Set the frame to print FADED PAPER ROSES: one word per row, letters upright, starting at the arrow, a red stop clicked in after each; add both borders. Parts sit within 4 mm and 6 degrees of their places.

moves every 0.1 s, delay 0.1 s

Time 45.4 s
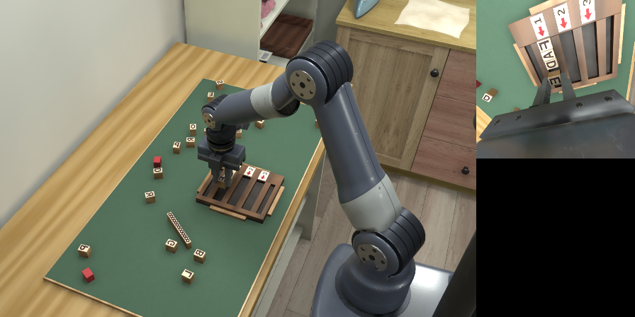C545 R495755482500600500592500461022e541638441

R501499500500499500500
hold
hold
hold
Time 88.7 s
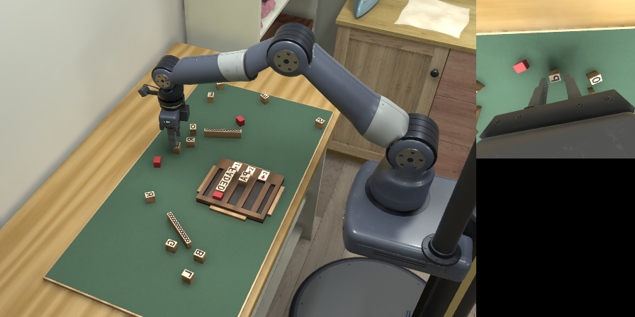C545 R461757524500600500515500599034e536664501

R501512500
R501508500
hold
hold
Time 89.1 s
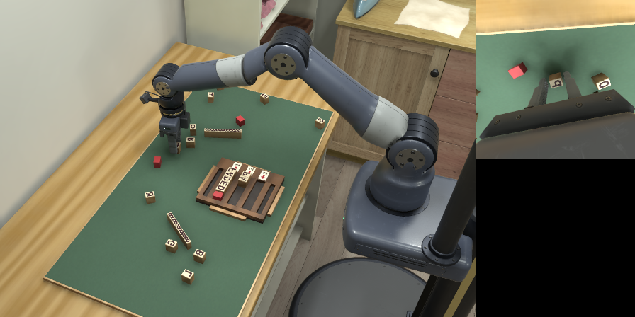C545 R461762523500600499516500599034e534667501

R501498500501500500475
hold
hold
hold
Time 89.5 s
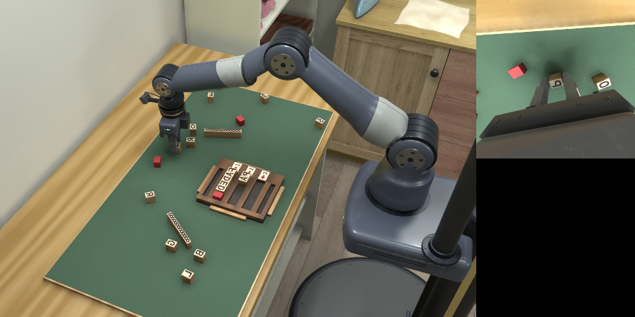C545 R461762523500600500516500599025e534667501

hold
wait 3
R501495500
R501489500
R502482499500499500500
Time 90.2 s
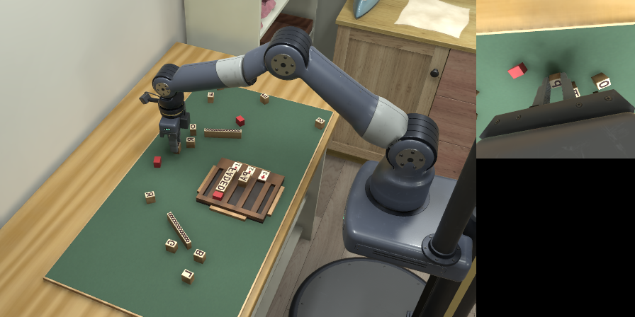C545 R461761523500600500516500599022e534666501

R505478497499497500500
R512476490499491500500
R521478482500484500500
R531483472500475500500
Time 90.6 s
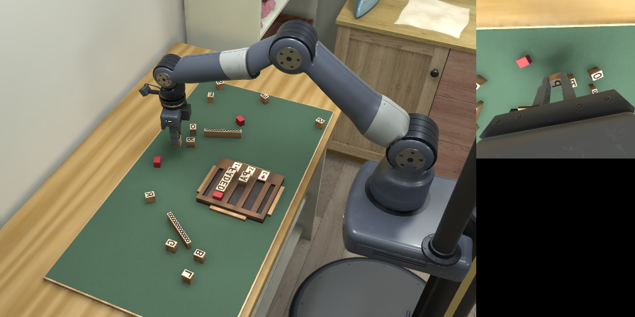C545 R463753521500600500510500600022e538660499

R538490466500468500500
R542496462500465500500
R544498460500464499500
R545499461500463499500
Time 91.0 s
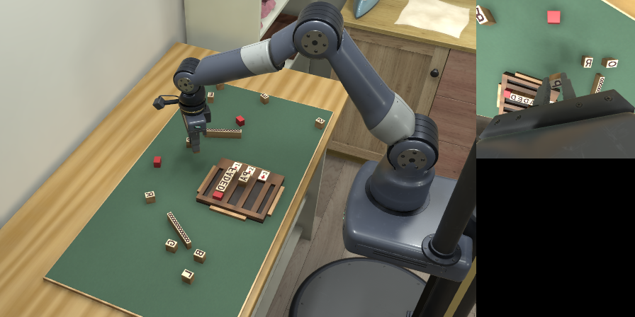C545 R479748507499600500466500594022e550645491

R544500462500464500500
R542501463500466500500
R538503466500468499500
R529507475499475499500
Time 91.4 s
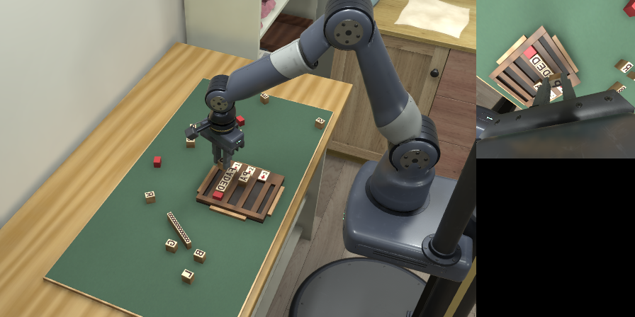C545 R498748491499600501422499563022e562635483

R520509483499483500500
R511510491500491500500
R504510497
R501508500
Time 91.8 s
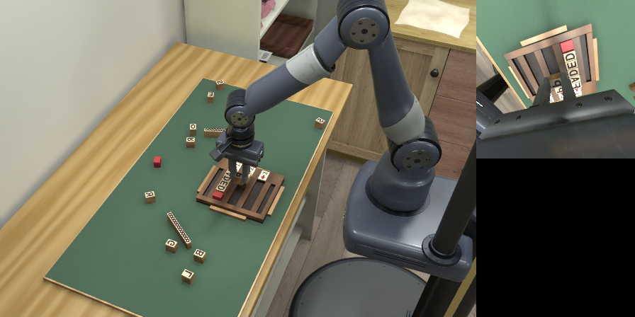C545 R507752482500600500408500539022e566632479

R501505500
hold
hold
hold
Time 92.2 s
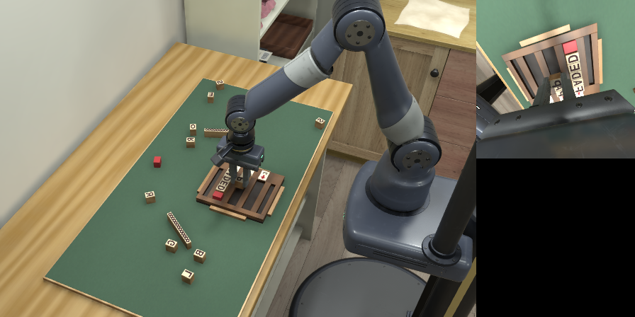C545 R507755482500600500408500539022e564633479

hold
hold
R500499501
hold
R500500501
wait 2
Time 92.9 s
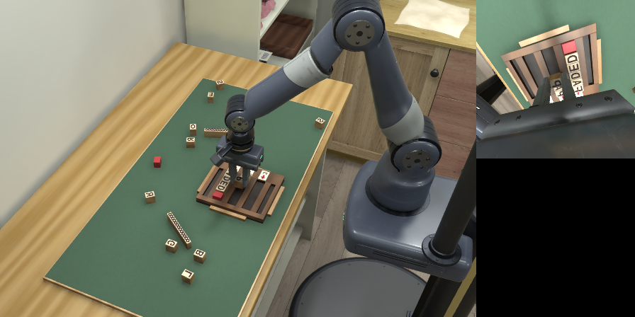C545 R507755482500600500408500539022e564633479

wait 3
R503503502
R504506503
R503508503
R501508502
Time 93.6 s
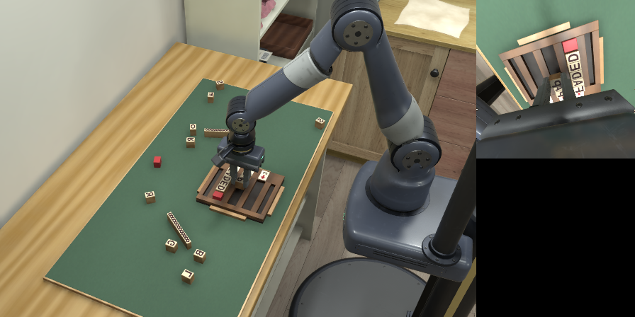C545 R508757483500600500408500539022e563634480

R501508502
R502508501
R501505501
hold
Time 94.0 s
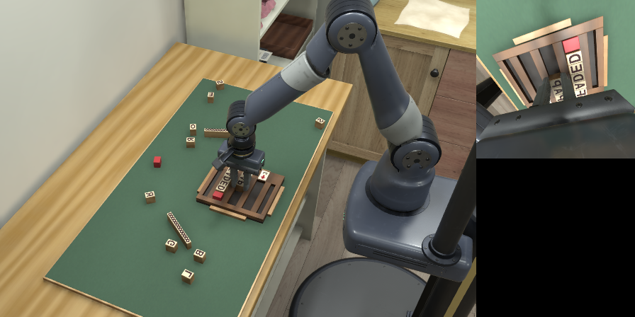C545 R508760484500600500408500539022e561635480

hold
R501501501500500500510
R501501501500500500507
hold
hold
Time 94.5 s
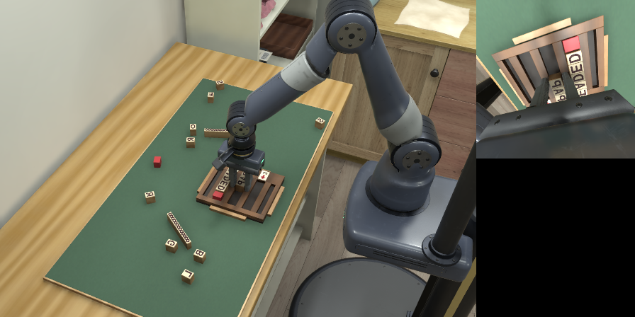C545 R508760484500600500408500539030e561636480

R501496500
R501489500
R501482504
R503478510500501500500
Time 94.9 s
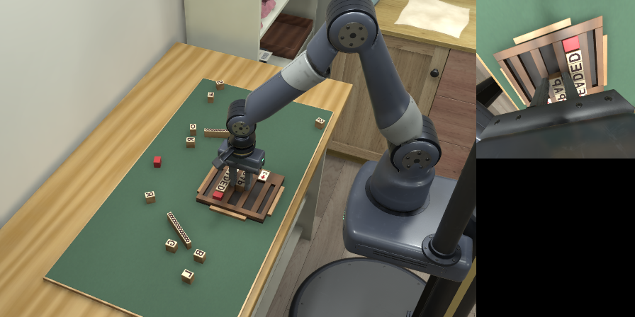C545 R508758484500600500408500539029e562635480

R506480522500504500505
R509487537500506500500
R511495550500508500500
R513499558500509500500
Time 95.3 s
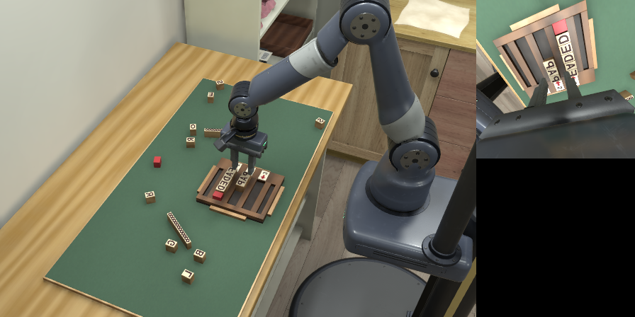C545 R510751493500600500410500543034e568631484

R514499561500510500500
R514499562500510500500
R514500563501510500500
R514500563501510500500
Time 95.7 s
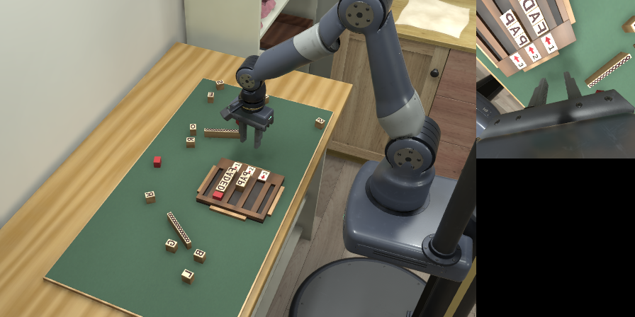C545 R515750519500600499417500556034e570632495

R514500561501510500500
R515500562501510499500
R514500561500510499500
R514501562500511500500
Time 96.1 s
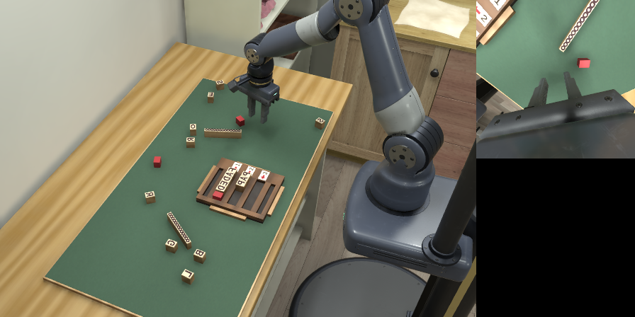C545 R521750546500600500426500568034e571636507

R514503560501510500500
R513505558501509500500
R511508547501508500500
R508509534501506500500
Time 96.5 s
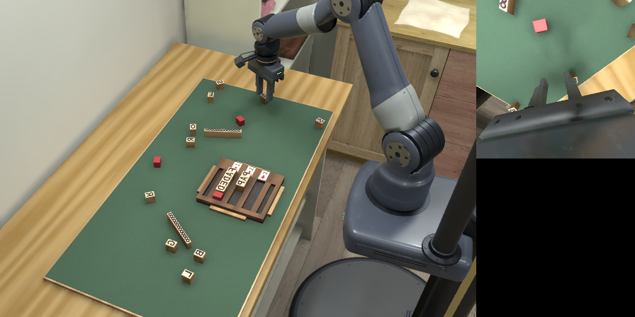C545 R526752573500600499438501578034e571643522

R505508521501503500500
R502506509
R501503501
hold
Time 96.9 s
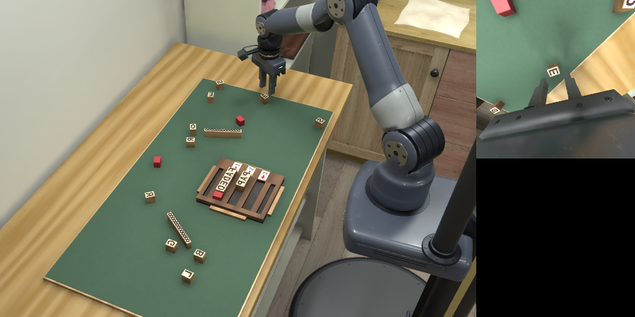C545 R528755583500600500442500582034e571648528

R500500499500501500500
hold
R501500499500500500500
R500500499500499500500
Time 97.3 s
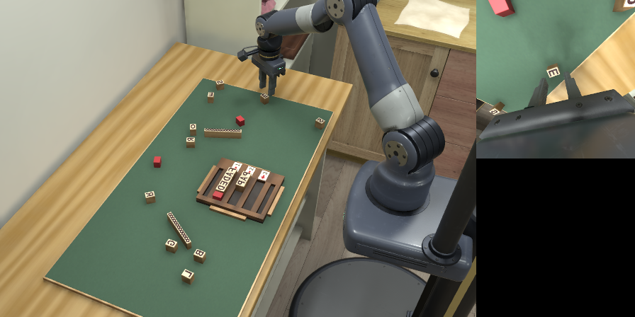C545 R528756583500600500443500582034e570648528

R499503498500497500500
R498505497500496500500
R497506496500497500500
R498508497500498500500
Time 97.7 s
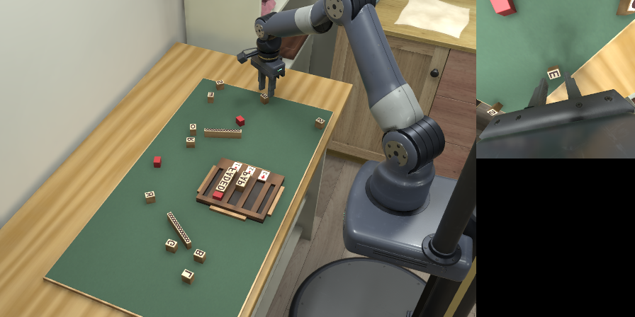C545 R527757582500600500440500580034e570649529

R500511498
R501510499
hold
hold
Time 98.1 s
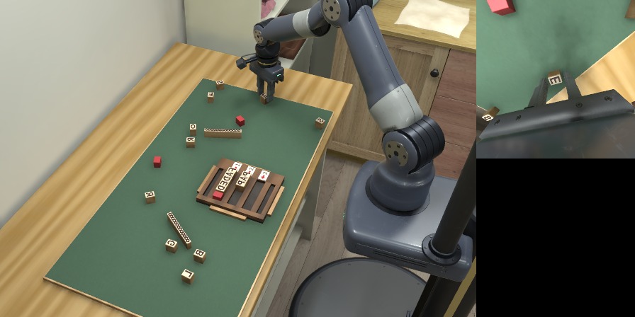C545 R527762582500600500438500579034e568651530

R500499500500499500475
hold
hold
hold
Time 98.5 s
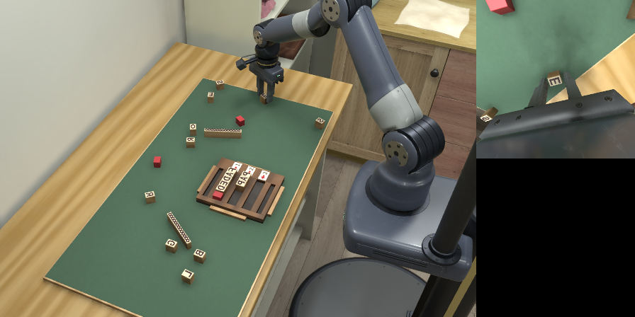C545 R527762582500600500438501578034e568651530

hold
hold
hold
hold
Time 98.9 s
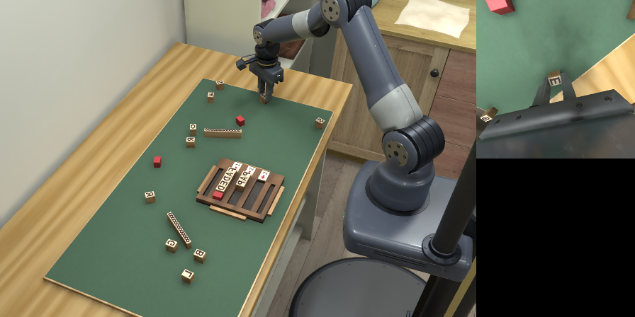C545 R527762582500600500438501578022e568651530

hold
hold
hold
R501499499
R501499498
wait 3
R501495500
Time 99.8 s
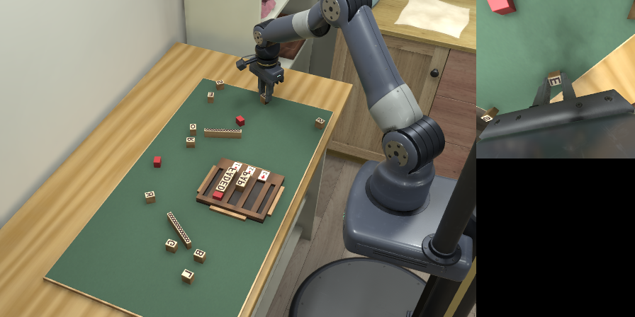C545 R527762581500600500438501578022e568651530

R501489499
R500483498500502501500
R499479494500504500500
R497476484500511500500
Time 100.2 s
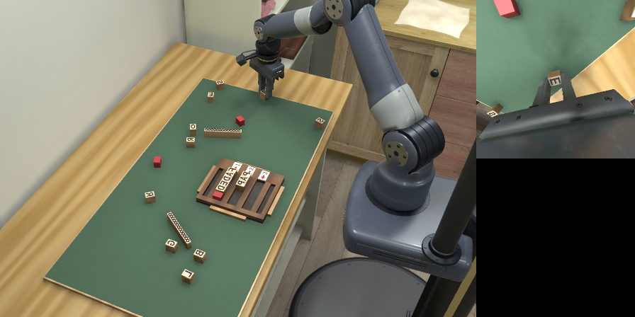C545 R527757581500600500439500579022e569649528

R495478472500520500500
R492484457500531500500
R489490446500539500500
R487495442500542500500
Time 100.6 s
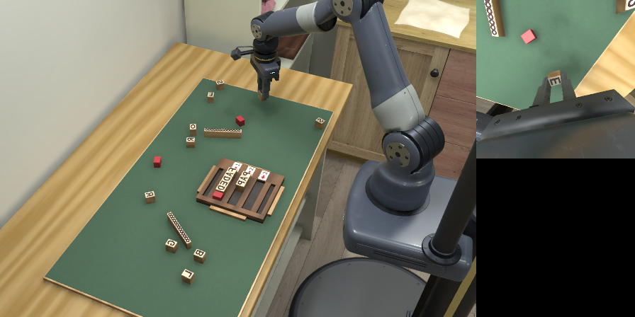C545 R524749566500600500472500596022e571641519

R487498440499544501500
R488500439499545501500
R488500439499545500500
R487500439499545500500
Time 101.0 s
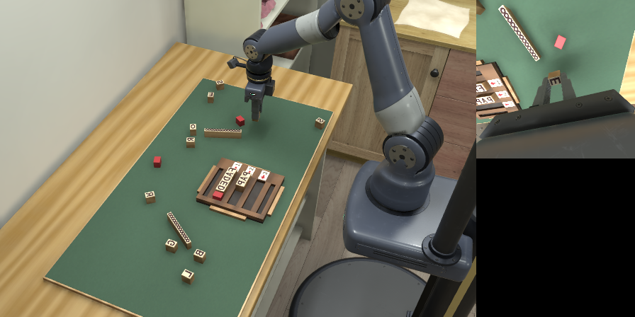C545 R519748540500600500536500593022e571635505

R487499440499545500500
R487499439500545501500
R487500440500545501500
R487500440499545501500
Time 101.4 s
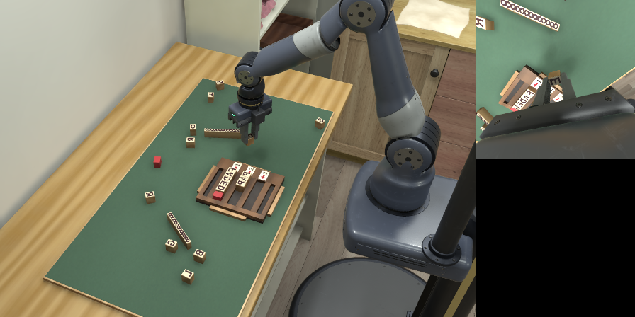C545 R513748514500600501586500550022e571632493

R487500441499545500500
R488501443499543500500
R489504448499539501500
R491507459499531501500
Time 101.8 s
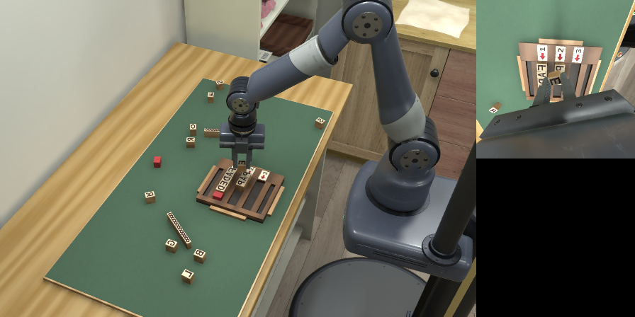C545 R508749488500600501599500488022e569631483

R494509472499521500500
R497510486499511500500
R499510496
R500508500
